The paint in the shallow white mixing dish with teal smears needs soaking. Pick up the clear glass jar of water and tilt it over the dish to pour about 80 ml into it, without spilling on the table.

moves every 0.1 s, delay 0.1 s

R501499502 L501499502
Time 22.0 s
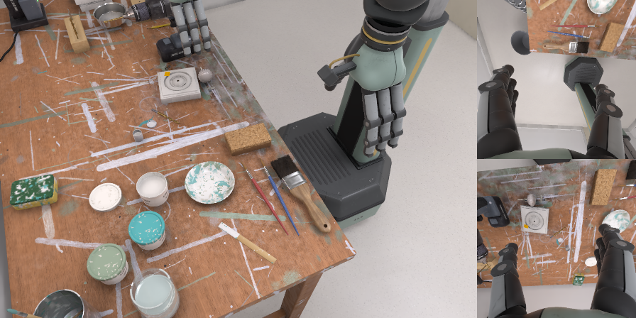C554 R471631438500600501540501408126t500425645i523574647m500574647r477574647e489538507 L549617358501600499460501592126t500576645i523426647m500426647r477426647e621520364

L500499501500497501500
R501499501 L498500499501492503500
L494502496502483506500
L491505493504473509500
L488507491507464511500
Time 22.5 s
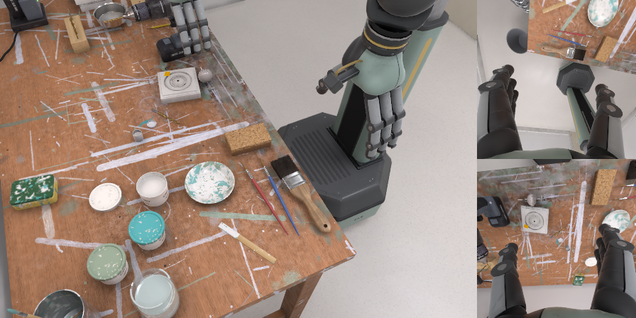C554 R471631438500600501540501408126t500425645i523574647m500574647r477574647e489538507 L547619355492600502438493578126t500576645i523426647m500426647r477426647e625526361

L485509489509459512500
L483510487512456512500
L482511486514454513500
L481511486516454512500
L481512486519454511500
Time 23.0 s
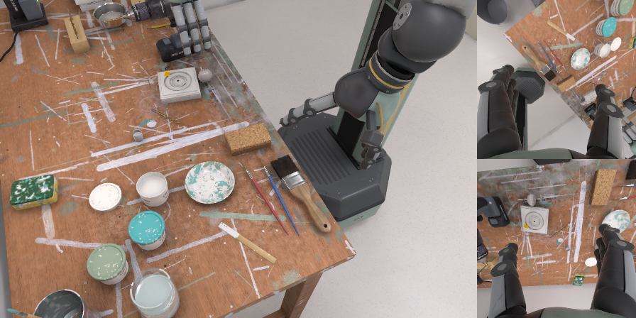C554 R471631437500600501540501408126t500425645i523574647m500574647r477574647e489538507 L536625348465593507407465503126t500576645i523426647m500426647r477426647e636550353

L482512487519457510500e509544494
L482512488519461510500e508523499
L483511488520463509500e506507501
L484511488522463508500
L483512488523464508500
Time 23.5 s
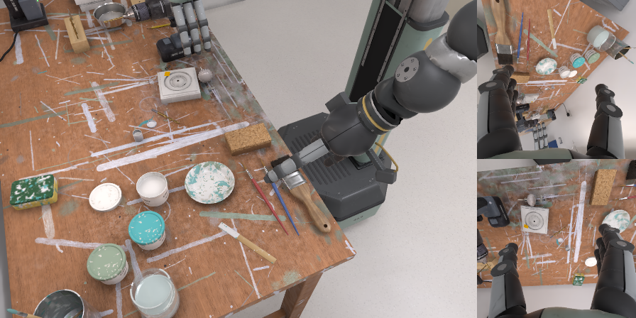C554 R471631438500600501540501408126t500425645i523574647m500574647r477574647e488538507 L526632340444582506442466426126t500576645i523426647m500426647r477426647e639562352

L482513487524464509500
L482513486525465509500
L482513487527466509500
L482514487529466509500
L482514487530466509500
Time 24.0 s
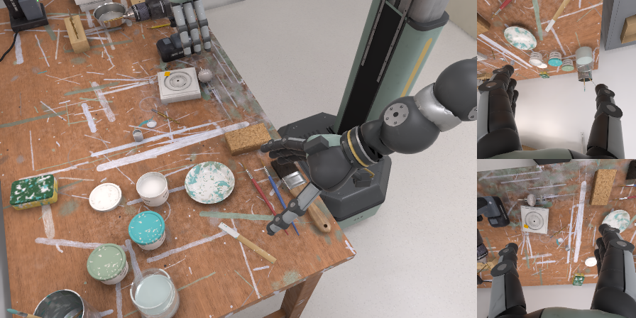C554 R471631437500600501540501408126t500425645i523574647m500574647r477574647e489538507 L515640332428570501506508400126t500576645i523426647m500426647r477426647e638569351

L481514487531466509500
L481515487532467510500
L481516487534468510500
L482515487534468510500
L481515488535468511500
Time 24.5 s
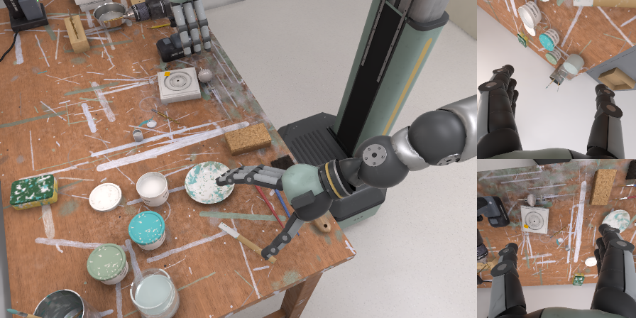C554 R471631437500600501540501408126t500425645i523574647m500574647r477574647e488538507 L504649324419558492552565444126t500576645i523426647m500426647r477426647e633585351

L481516488537469512500
L482516488538470512500t500496500i500504500m500504500r500504500
L482516489539470513500t500493500i500508500m500507500r500507500
L482516490539471513500t500492500m500506500r500506500
L483516490540471513500t500492502i500503501m500503501r500503501
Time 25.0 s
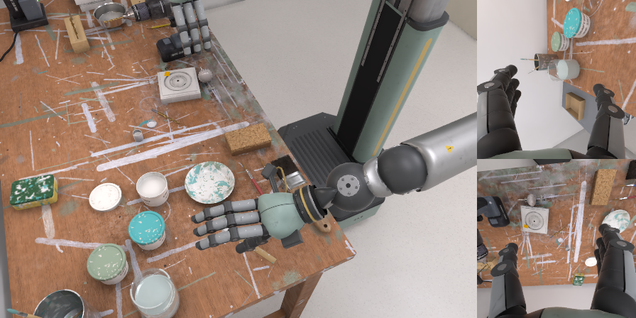C554 R471631437500600501540501408126t500425645i523574647m500574647r477574647e488538507 L493659317414548481541585533119t500569645i523433647m500433647r477433647e625606355

L485516490540472514500t500501500i500501500m500501500r500501500
L486516492540473515500t500500499i500503500m500504500r500504500
L487516493539474515500t500498498m500503499r500503499
L487515494539475515500t500497500i500499500m500500499r500500499
L490512496534478513500t500487502i500506501m500506501r500506501
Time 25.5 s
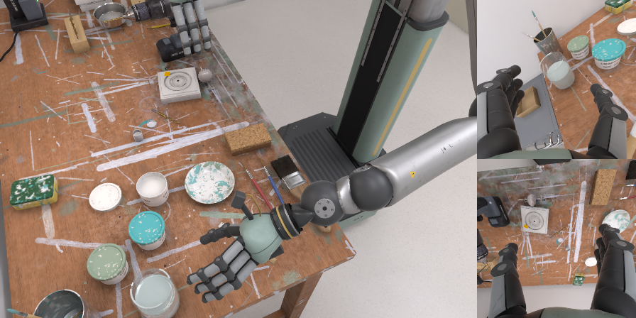C554 R471631437500600501540501408126t500425645i523574647m500574647r477574647e488538507 L485668311414543471488537592112t500566645i523436647m500436647r477436647e615626366

L492510497529481511500t500501500i500501500m500501500r500501500e482520516
L496507498521487508500t500497501i500501500m500503501r500503501
L498503500513492506500t500504499i500498499m500498500r500498500
L499501501506496503500
L500500501502498501500
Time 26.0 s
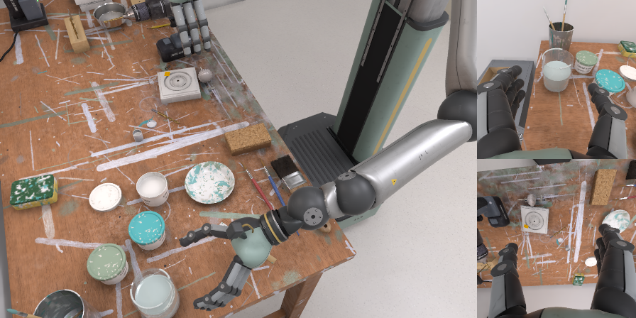C554 R471631437500600501540501408126t500425645i523574647m500574647r477574647e489538507 L482673310416542467464500593109t500564646i523437647m500438647r477438647e609633372

Lm500499499r500499499
hold
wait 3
L502497502
hold
hold
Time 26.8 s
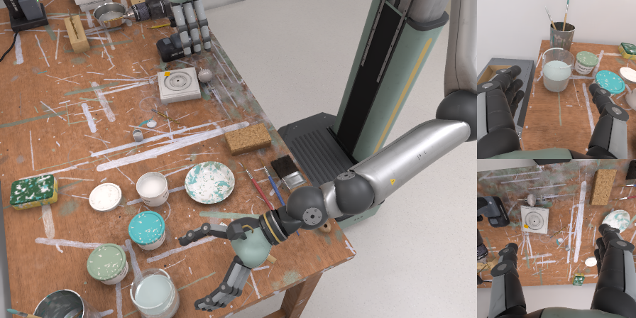C554 R471631437500600501540501408126t500425645i523574647m500574647r477574647e489538507 L483672310416542467463500593110t500565645i523437647m500437646r477437646e609633372

L500498502
hold
L500499501t500498500i500502500m500502500r500502500
L497501499t500495500i500505500m500505500r500505500
L491505497t500492501i500504501m500504501r500504501
L483512494t500501499i500501500m500501500r500501500
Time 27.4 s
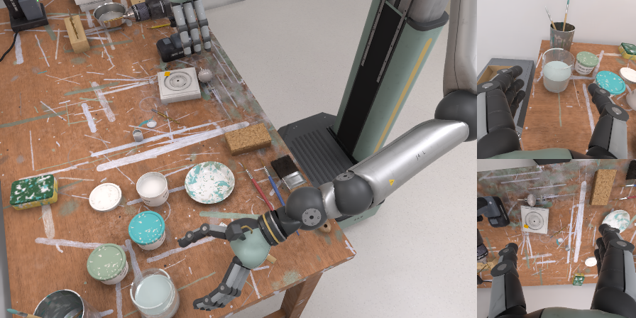C554 R471631438500600501540501408126t500425645i523574647m500574647r477574647e489538507 L481674310416542467463500593103t500561646i523440647m500440647r477440647e607633372

L476516490499500500500t500499499i500501500m500502500r500502500
L472516489t500494501i500504501m500505501r500505501
L474514490t500501500i500500499m500501500r500501500
L479511493t500498500i500501500m500501500r500501500
L483507495t500491500i500504500m500505500r500505500
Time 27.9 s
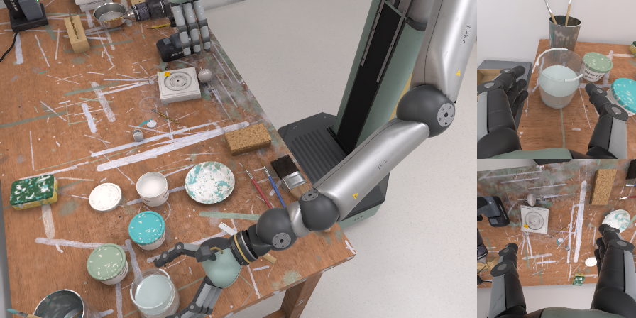C554 R470631437500600501540501408126t500425645i523574647m500574647r477574647e489538507 L467683304416542467463500593099t500559646i523442647m500443647r477443647e586630373

L489504497t500499500i500502500m500502500r500502500
L494502499t500498500i500504500m500504500r500504500
Lt500499500i500504500m500504500r500504500
L500498502i500504500
Lt500497500i500504500m500504500r500504500
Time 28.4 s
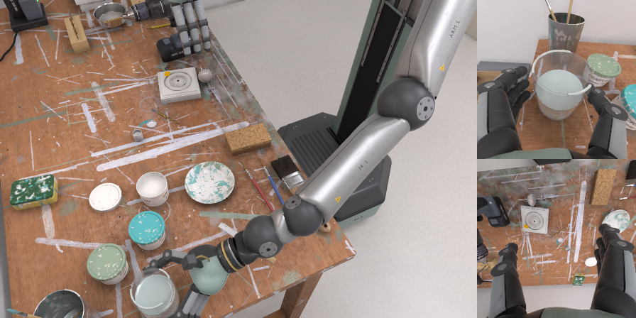C554 R471631437500600501540501408126t500425645i523574647m500574647r477574647e489538507 L463684302416542467463500593088t500555646i523448647m500449647r477449647e579627374

Li500504500m500504500r500504500
Lt500497500i500504500m500504500r500504500
Lt500497500i500504500m500504500r500504500
Lt500496500i500504500m500504500r500504500
Lt500499500i500504500m500504500r500504500
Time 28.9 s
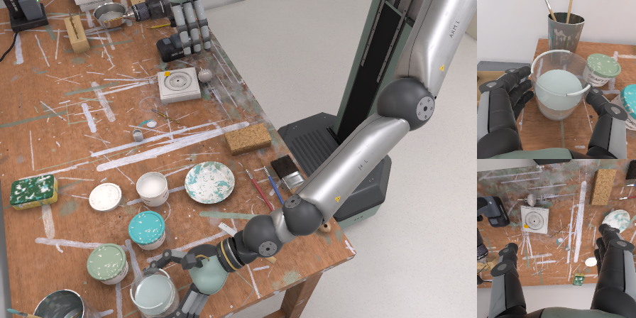C554 R471631438500600501540501408126t500425645i523574647m500574647r477574647e489538507 L463684302416542467463500593080t500552646i523453647m500454647r477454647e579627374

L502498501t500501500i500505500m500504500r500504500
Li500505500m500505500r500505500
Li500505500m500505500r500505500
Li500505500m500505500r500505500
Li500505500m500500499r500505500
L501495503i500505500m500499500r500500499
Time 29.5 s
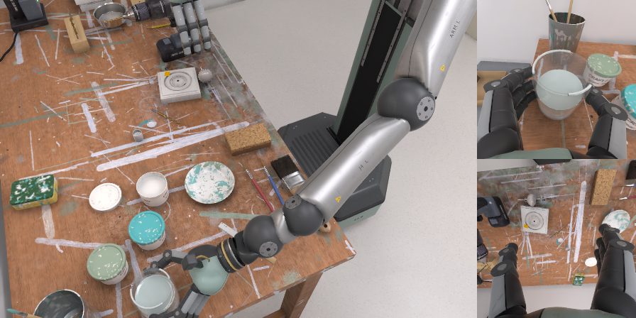C554 R471631437500600501540501408126t500425645i523574647m500574647r477574647e489538507 L463684302416542466463500593076t500553645i523461647m500460647r477461647e579627373

L502491504t500489499i500503499m500504499r500503499
L504485508t500476498i500509499m500511499r500510499
L507482512499501500500t500465495i500515498m500517498r500517498
L510479519497503498500t500465494i500518497m500518497r500519497e525506496
L512481525494506496500t500465494i500519497m500520497r500520497e529504495
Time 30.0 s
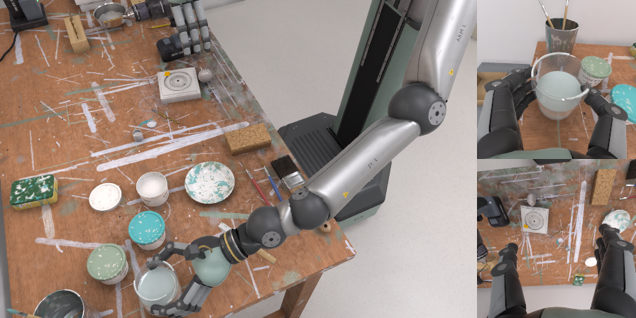C554 R471631437500600501540501408126t500425645i523574647m500574647r477574647e489538507 L466678307416543468465503594072t500549645i523462647m500460646r477461647e589631373

L513485528491508495500e527502495
L513488529490509494500e525500495
L513490528490509494500e523498494
L513492527489510495500
L513494528488511495500
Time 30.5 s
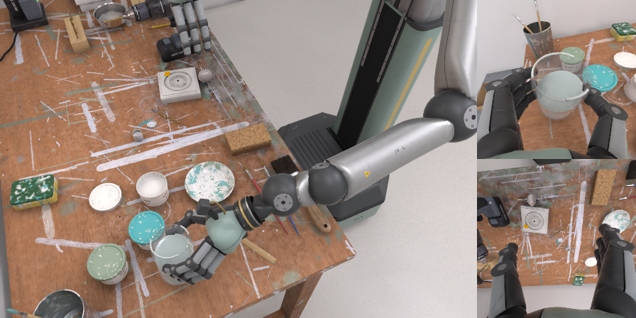C554 R471631437500600501540501408126t500425645i523574647m500574647r477574647e489538507 L473673322416547473482523596071t500549645i523462647m500460646r477461647e604631370

L513495528488510495500
L513496528489509496500
L513497528489510497500
L514497528488510497500
L514497529488510497500
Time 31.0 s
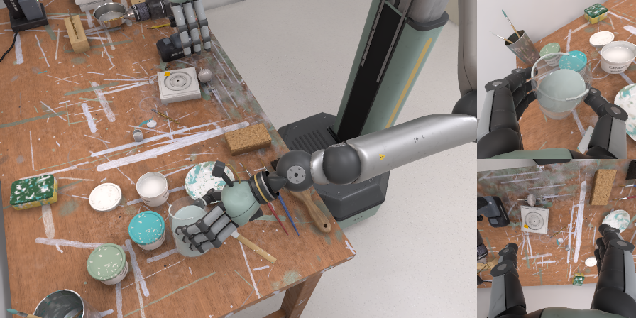C554 R471631437500600501540501408126t500425645i523574647m500574647r477574647e489538507 L480672337415548479503545589071t500549645i523462647m500461646r477461647e616629368

L514499531488509498500e516493497
L514501531489508498500
L513501527492506499500t500464493i500518497m500519497r500519497
L511501522495504499500
L508501516497503500500
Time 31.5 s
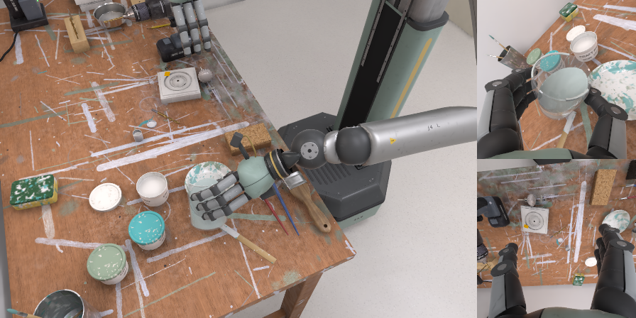C554 R471631437500600501540501408126t500425645i523574647m500574647r477574647e489538507 L487673351414548482516559580071t500549645i523462647m500461646r477461647e625626367

L505500510
L503499506
hold
hold
hold
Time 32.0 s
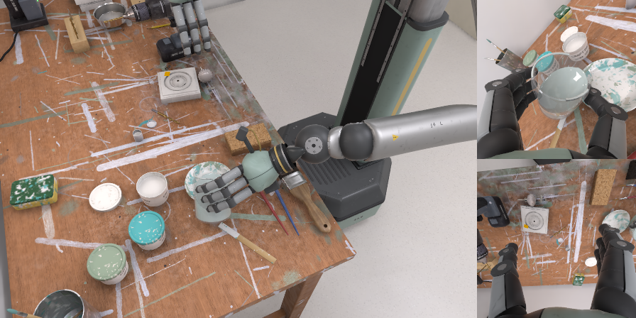C554 R471631437500600501540501408126t500425645i523574647m500574647r477574647e489538507 L488674354414547483517559579071t500549645i523462647m500461646r477461647e626626368

hold
hold
hold
hold
hold
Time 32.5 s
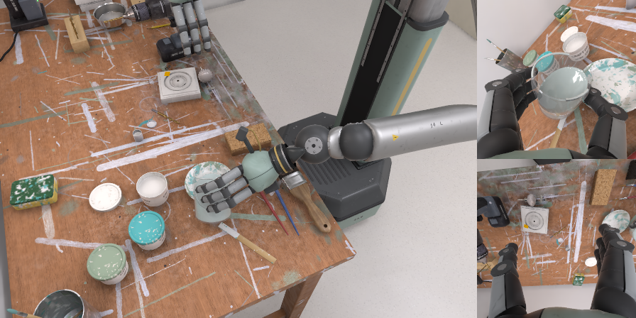C554 R471631437500600501540501408126t500425645i523574647m500574647r477574647e489538507 L488674354414547483517559579071t500549645i523462647m500461646r477461647e626626368

hold
L500500502494498497500
L499503503488497495500
L499504504485498496500
L500504504484499497500
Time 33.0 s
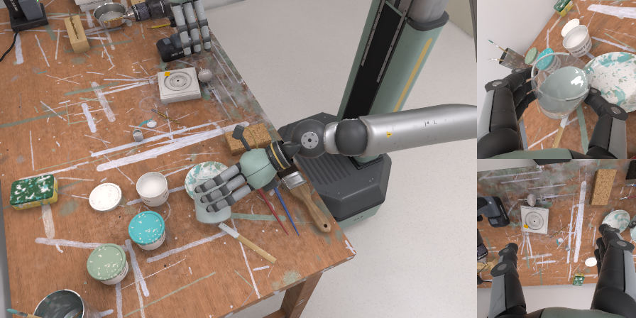C554 R471631437500600501540501408126t500425645i523574647m500574647r477574647e489538507 L487676354417549474518569570071t500549645i523462647m500461646r477461647e624628369

L500503504484499498500
L500500504485500499500
L501498503489500499500e495503502
L501498502493500499500
L500497501496500500500
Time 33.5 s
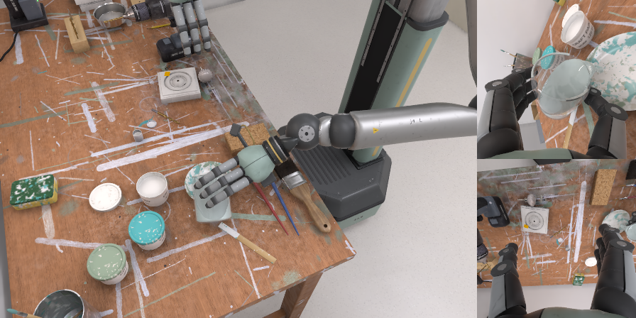C554 R471631437500600501540501408126t500425645i523574647m500574647r477574647e489538507 L487677355418544463521583553071t500549645i523462647m500461646r477461647e623631371

L500498502497500500500
L501497503497500500500
L501497502497499500500
L501497502497500500500
L501497502497500500500
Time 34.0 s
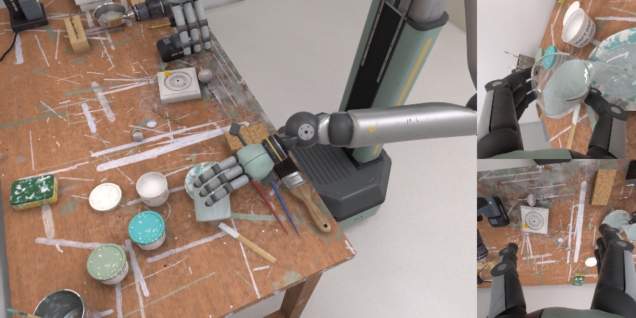C554 R471631437500600501540501408126t500425645i523574647m500574647r477574647e489538507 L487677355418542461521585548071t500549645i523462647m500461646r477461647e622632372

L501497501497500500500
L500497502497500500500
L500496502497500500500
L501497502497500500500
L501498502497500499500
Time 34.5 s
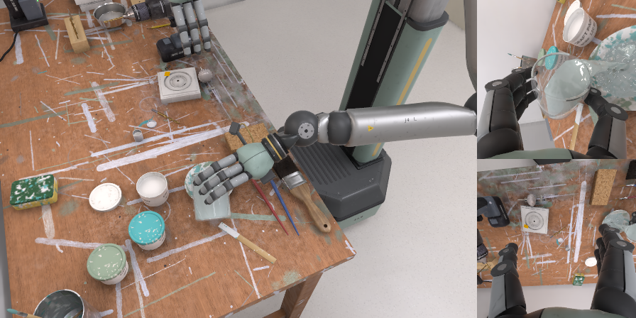C554 R471631437500600501540501408126t500425645i523574647m500574647r477574647e489538507 L487676355418540459521587544071t500549645i523462647m500461646r477461647e622632373

L501498502497500499500
L501497502497500500500
L501497502497500500500
L501497502497499500500
L500497502497499500500
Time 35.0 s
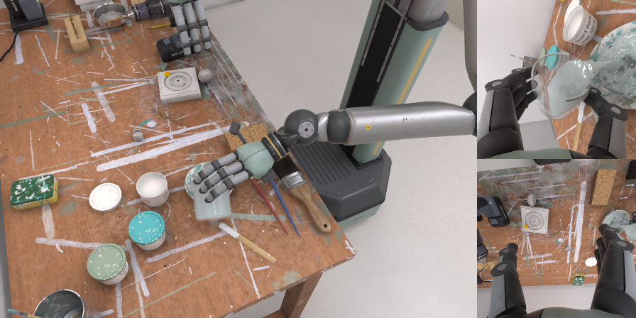C554 R471631437500600501540501408126t500425645i523574647m500574647r477574647e489538507 L487676355419539456522589539071t500549645i523462647m500461646r477461647e621633373

L500497502497500500500
L501498502499500500500
L501501501507500501500
L501502499515501502500
L501498499518501502500
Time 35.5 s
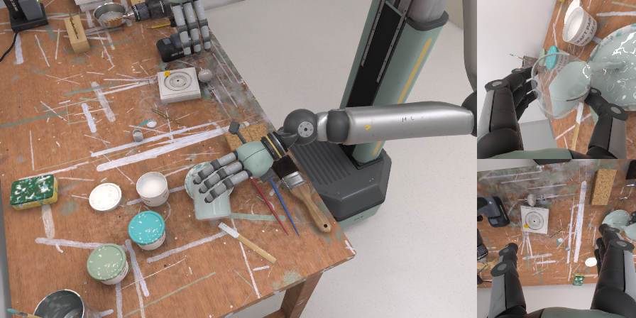C554 R471631438500600501540501408126t500425645i523574647m500574647r477574647e489538507 L487676355418541460520586547071t500549645i523462647m500461646r477461647e622632373

L501493501519500502500
L501488503518500502500e503489490
L501486505518501502500
L500487505518501502500
L500491506518501502500
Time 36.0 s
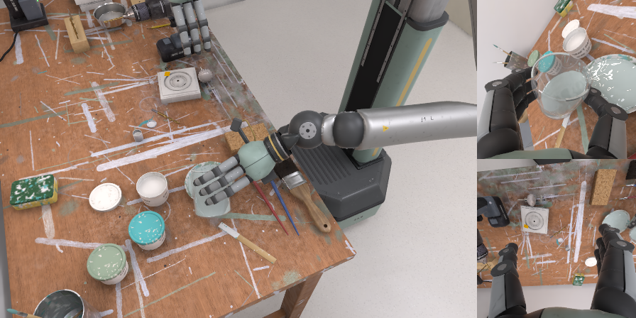C554 R471631437500600501540501408126t500425645i523574647m500574647r477574647e489538507 L487672357416550477517564575071t500549645i523462647m500461646r477461647e624627368

L501494506516500502500
L501497505514500501500
L500498505510501501500
L500498504507501501500
hold
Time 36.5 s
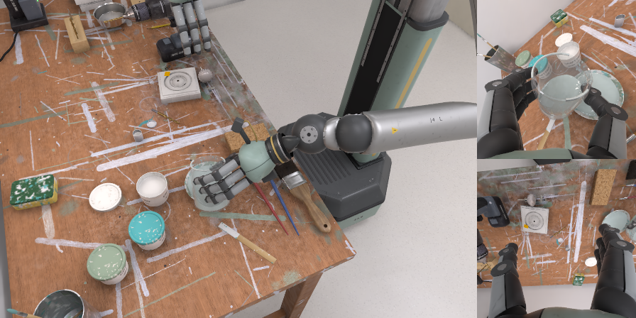C554 R471631437500600501540501408126t500425645i523574647m500574647r477574647e489538507 L487671359415552489516545588071t500549645i523462647m500460646r477461647e625626368

hold
hold
hold
hold
hold
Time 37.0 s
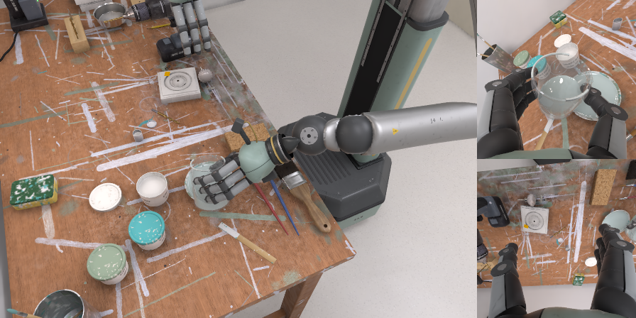C554 R471631437500600501540501408126t500425645i523574647m500574647r477574647e489538507 L487671359415552489516545588071t500549645i523462647m500460646r477461647e625626368

hold
L499497497500499500500
L497496492501499501500
L493495483502497501500
L490495475504495501500
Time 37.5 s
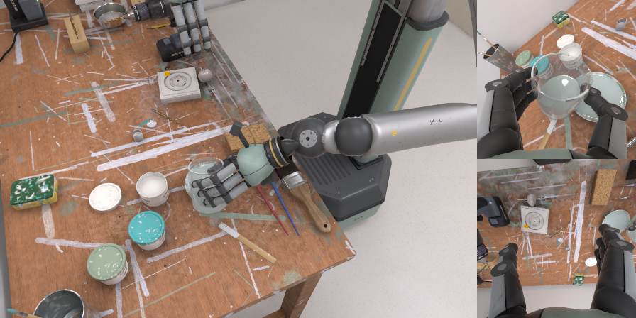C554 R471631437500600501540501408126t500425645i523574647m500574647r477574647e489538507 L485671355415551488514543589071t500549645i523462647m500460646r477461647e623627367

L488495470506493501500
L487496468508492501500
L487496466509490502500
L487498468509489503500
L488499469509489503500
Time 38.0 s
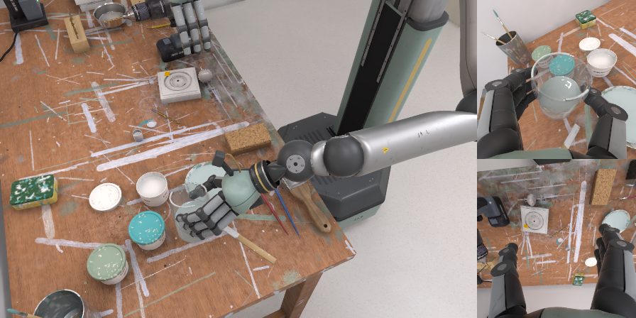C554 R471631437500600501540501408126t500425645i523574647m500574647r477574647e489538507 L477670336416551482497529596071t500549645i523462647m500460646r477461647e612629368

L488500469509489503500e476502502
L488501469508489504500e475502502
L488502469508489504500e473503504
L488504470508489505500e471502505
L488505471508490505500e470500504
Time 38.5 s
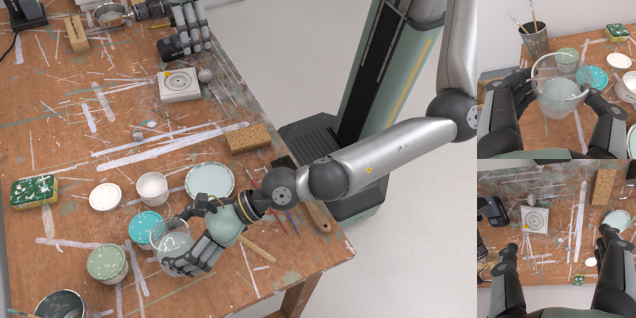C554 R471631437500600501540501408126t500425645i523574647m500574647r477574647e489538507 L470672318417548473476512596071t500549645i523462647m500460646r477461647e599630370

L489506473507491504500e469498504
L489507474505492504500e468495504
L492509479503494503500e471494503
L494511483502496501500e472492502
L496511489e476491501
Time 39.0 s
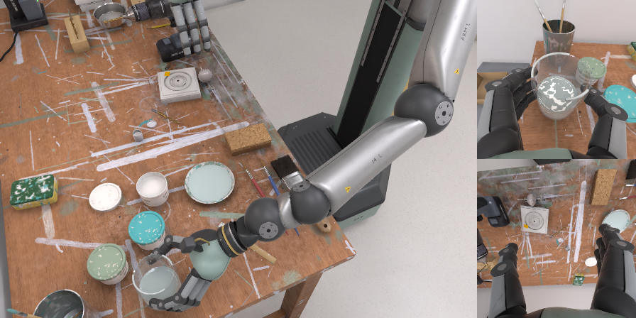C554 R471631437500600501540501408126t500425645i523574647m500574647r477574647e489538507 L464679304418546467463501593071t500549645i523462647m500460646r477461647e584628372

L498509494
L500506498
L500503500t500473496i500514498m500514498r500515498
L501501502t500491500i500505500m500505500r500505500
L501500502t500501500i500499500m500499500r500499500
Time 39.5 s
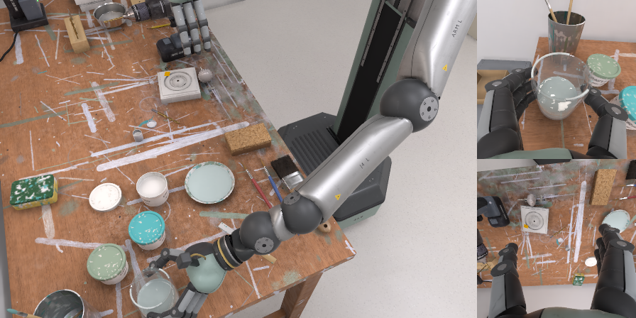C554 R471631437500600501540501408126t500425645i523574647m500574647r477574647e489538507 L463683302418547467463501593072t500550645i523462647m500460646r477461647e579626372

L501498502500500501500
Li500499500m500499500r500499500
Lt500500501
Lt500502500i500497500m500497500r500497500
Lt500506500i500491500m500491500r500491500
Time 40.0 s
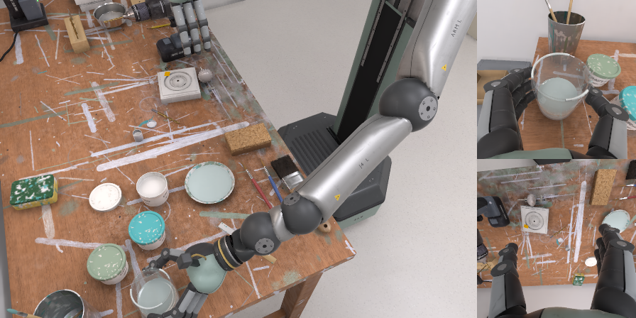C554 R471631437500600501540501408126t500425645i523574647m500574647r477574647e489538507 L463683302418546467463501593077t500552645i523459647m500458647r477458647e579626372

Lt500509500i500486500m500488500r500487500
L502499502t500510500i500486500m500487500r500487500
Lt500510500i500487500m500488500r500488500
Lt500508500i500491500m500491500r500491500
L501498502t500505500i500494499r500495499
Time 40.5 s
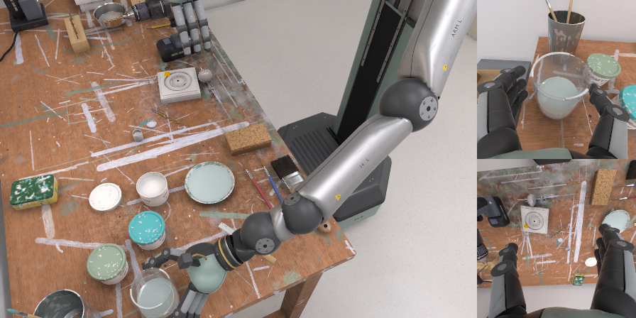C554 R471631437500600501540501408126t500425645i523574647m500574647r477574647e489538507 L463683302418546467463501593107t500565645i523440647m500440647r477440647e579626372

Lt500501500
Lt500498500
hold
L501497502
L503496503t500502500i500497500m500497500r500496500
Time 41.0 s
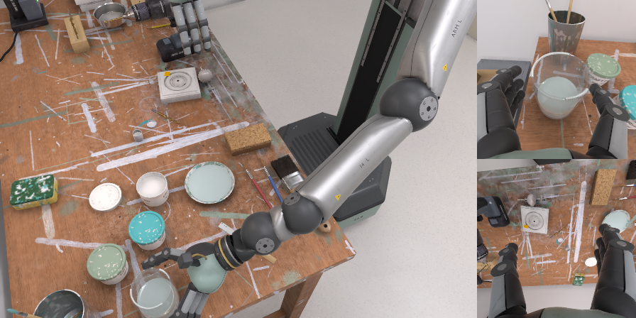C554 R471631437500600501540501408126t500425645i523574647m500574647r477574647e489538507 L463683302418546467463501593109t500564645i523437646m500438647r477438646e580626372

L505496503t500506500i500494500m500493500r500493500
L509494505t500508500i500492500m500490499r500492500
L514490507t500508500i500492500m500492500r500493501
L520486508t500506500m500495500r500495500
L524482511
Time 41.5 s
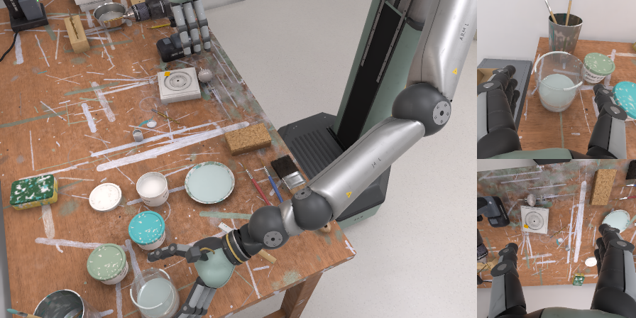C554 R471631437500600501540501408126t500425645i523574647m500574647r477574647e489538507 L469679305418546467463501593126t500574645i523427646m500426646r477427647e590630372

L527477512r500499500
L528472513e537499493
L526469512
L523468511
L517472509
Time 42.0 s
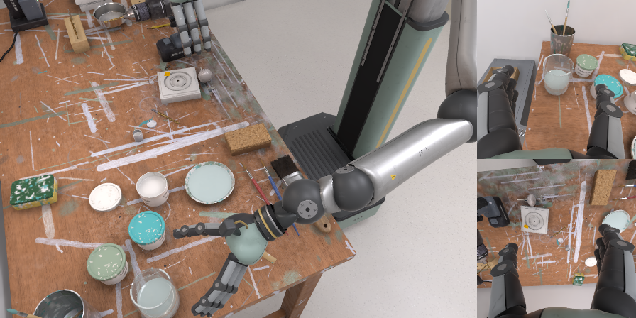C554 R471631438500600501540501408126t500425645i523574647m500574647r477574647e489538507 L483665310418546466463501593126t500576645i523426646m500426647r477426647e611630369

L512479506
L506488503
hold
hold
hold
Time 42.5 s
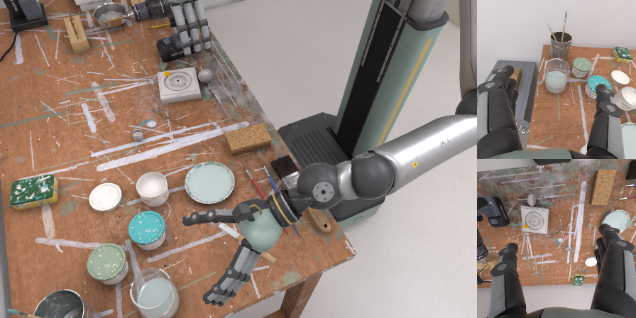C554 R471631437500600501540501408126t500425645i523574647m500574647r477574647e489538507 L486659312418546466463501593126t500576645i523426646m500426647r477426647e615629368

L501498502
L501498502500500499500
hold
hold
hold
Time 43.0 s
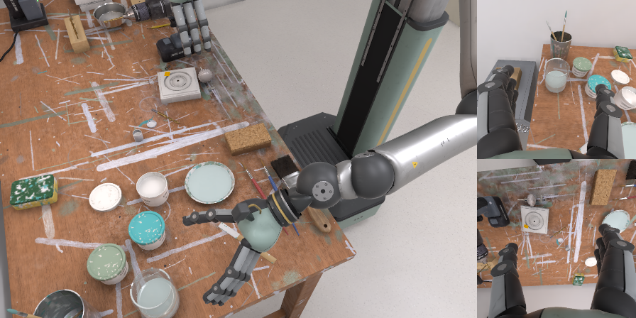C554 R471631437500600501540501408126t500425645i523574647m500574647r477574647e489538507 L486659312418547467463501593126t500576645i523426646m500426647r477426647e615628368

hold
hold
hold
hold
hold
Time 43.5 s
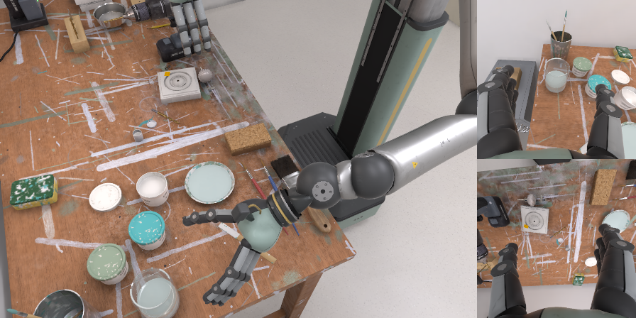C554 R471631437500600501540501408126t500425645i523574647m500574647r477574647e489538507 L486659312418547467463501593126t500576645i523426646m500426647r477426647e615628368

hold
hold
hold
hold
hold
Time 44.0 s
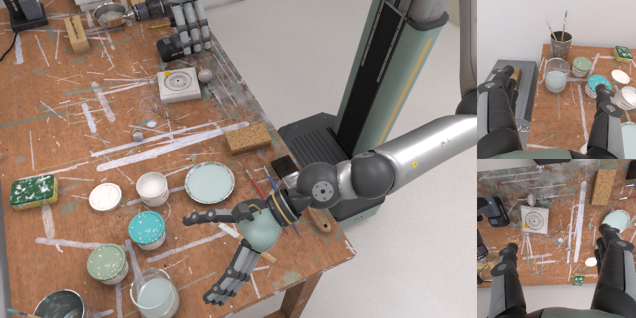C554 R471631437500600501540501408126t500425645i523574647m500574647r477574647e489538507 L486659312418547467463501593126t500576645i523426646m500426647r477426647e615628368

done
